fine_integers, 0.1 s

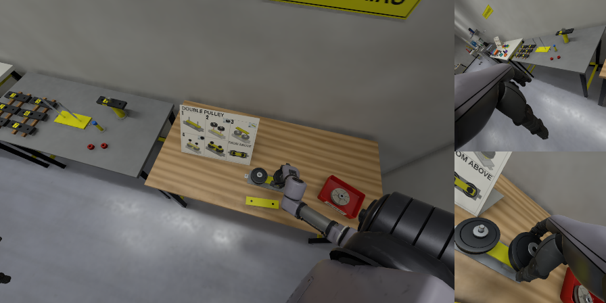R 232 -451 969, 0 0 -100, 52 -85 0, 81, tips 14 0 125, 25 96 125, 5 98 125, -12 43 55, -28 40 51. L 592 425 1312, 0 0 -100, -100 0 0, 96, tips 15 12 123, 26 -105 124, 5 -106 125, -16 -106 122, -40 -102 103. Base. Camera 205 -43 1883, 32 -30 -90, -69 -73 0
23250,-45088,96913,30228,8475,-42,8146,1352,37,12495,2500,9609,12550,500,9757,12531,-1180,4301,5538,-2771,3997,5052,59197,42495,131223,-22224,22199,8,9600,1501,1198,12309,2592,-10543,12444,500,-10620,12530,-1612,-10634,12168,-3972,-10203,10318,0,0,0

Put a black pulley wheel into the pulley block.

23250,-45090,96313,30219,8479,-40,6686,1859,4751,11885,2308,7146,12582,500,7540,12368,-1163,4262,5564,-2750,4005,5045,59204,42486,131225,-22228,22204,6,9600,1501,1198,12309,2592,-10543,12444,500,-10620,12530,-1612,-10634,12168,-3972,-10203,10318,7,-6,1
